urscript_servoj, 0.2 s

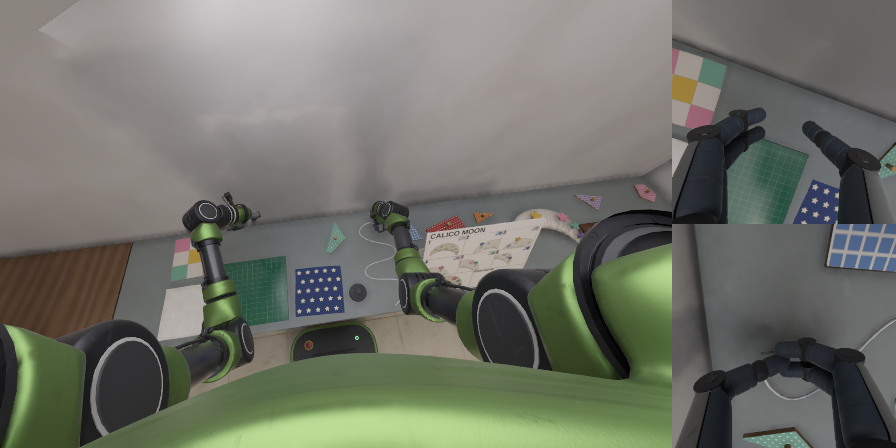R joints 8 12 60 25 -36 142, 576 -262 15, 1 0 -100, -97 -25 -1, 0, tips 0 -3 127, 12 0 129, -12 1 129. L joints 13 4 98 40 -82 86, 570 265 192, 33 9 -94, 26 -97 0, 40, tips 0 29 146, 12 -28 147, -12 -28 147. Torso joints 760. Base. Head -8 62. Camera 99 -9 987, 46 -6 -88, -14 -99 0
servoj([0.1377, 0.2037, 1.0470, 0.4326, -0.6219, 2.4811]) # right
rq_move(255) # right
set_thumb([0.000, -0.003, 0.127]) # right
set_index([0.012, 0.000, 0.129]) # right
set_middle([-0.012, 0.001, 0.129]) # right
servoj([0.2309, 0.0641, 1.7132, 0.6947, -1.4380, 1.5035]) # left
rq_move(174) # left
set_thumb([0.000, 0.029, 0.146]) # left
set_index([0.012, -0.028, 0.147]) # left
set_middle([-0.012, -0.028, 0.147]) # left
set_torso([0.760])
set_base([0.000, 0.000, 0.0000])
set_head([-0.1387, 1.0821])

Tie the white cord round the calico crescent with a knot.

servoj([0.1552, 0.1455, 1.2040, 0.5369, -0.7581, 2.2688]) # right
rq_move(254) # right
set_thumb([0.000, 0.012, 0.115]) # right
set_index([0.012, -0.012, 0.121]) # right
set_middle([-0.012, -0.012, 0.120]) # right
servoj([0.2308, 0.0639, 1.7114, 0.6948, -1.4366, 1.5026]) # left
set_index([0.012, -0.027, 0.146]) # left
set_base([0.000, 0.000, 0.0001])
